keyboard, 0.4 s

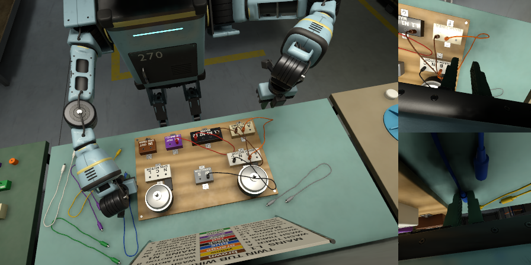R -346 911 289, -17 75 64, -97 1 -26, 11. L 213 682 477, -3 99 15, 99 1 15, 23. Base. Camera 916, -4 88 48, 100 5 0

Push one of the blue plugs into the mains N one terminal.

R> d10 r69 w7 k4 q1 l4 x11
